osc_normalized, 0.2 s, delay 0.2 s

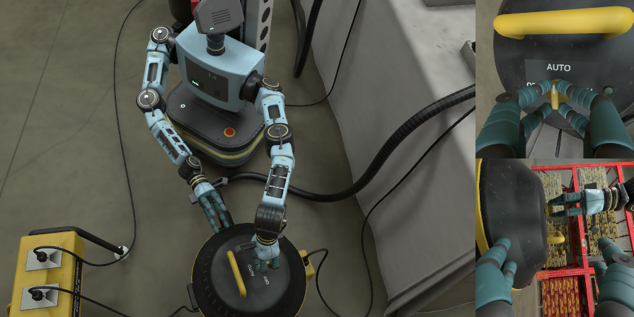R 540 358 439, 47 88 6, 1 -7 100, 112, tips 19 -66 131, 19 65 131, -19 65 131, -19 -64 131. L 586 549 453, 20 13 -97, -58 -79 -23, 3, tips 19 8 128, 19 -11 130, -19 -11 131, -19 12 131. Camera 946 667 1664, -44 -27 -86, -56 83 2

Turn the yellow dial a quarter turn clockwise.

[0.000, 0.000, 0.000, 0.000, 0.000, 0.000, -1.00, 0.000, 0.000, 0.000, 0.000, 0.000, 0.000, 0.000, 0.000, 0.000, 0.000, -0.010, -0.004, 0.001, -0.001, 0.002, 0.000, 0.000, 0.000, 1.00, 0.000, 0.000, 0.000, 0.000, 0.000, 0.000, 0.000, 0.000, 0.000, 0.000, 0.000, 0.000]
